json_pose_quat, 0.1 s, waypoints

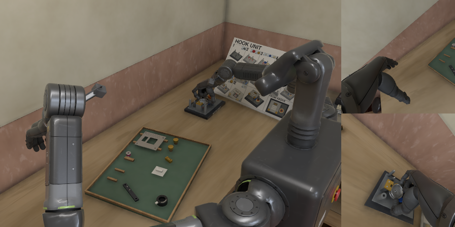R 579 -478 49, 0 0 -100, 100 0 0, 29, tips 16 16 107, 16 77 107, 7 43 73, -10 40 64, -21 39 58. L 481 332 325, 0 0 -100, -100 0 0, 96, tips 15 12 123, 21 -106 124, 4 -106 125, -13 -107 122, -28 -104 102. Base. Camera -129 634 845, 53 -65 -55, -78 -63 -1
{"right": {"position": [0.579, -0.478, 0.049], "rotation": [0.000, -0.709, -0.706, -0.001], "gripper": 0.029, "thumb": [0.016, 0.016, 0.107], "index": [0.016, 0.077, 0.107], "middle": [0.007, 0.043, 0.073], "ring": [-0.010, 0.040, 0.064], "little": [-0.021, 0.039, 0.058]}, "left": {"position": [0.481, 0.332, 0.325], "rotation": [0.001, 0.707, -0.707, 0.000], "gripper": 0.096, "thumb": [0.015, 0.012, 0.123], "index": [0.021, -0.106, 0.124], "middle": [0.004, -0.106, 0.125], "ring": [-0.013, -0.107, 0.122], "little": [-0.028, -0.104, 0.102]}, "base": [0.000, 0.000, 0.000]}

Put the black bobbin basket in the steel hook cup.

{"right": {"position": [0.568, -0.449, 0.089], "rotation": [0.005, -0.708, -0.706, -0.004], "gripper": 0.027, "thumb": [0.017, 0.019, 0.106], "index": [0.016, 0.076, 0.107], "ring": [-0.010, 0.040, 0.065], "little": [-0.021, 0.039, 0.060]}, "left": {"position": [0.480, 0.332, 0.326], "rotation": [0.000, 0.707, -0.707, -0.001]}}
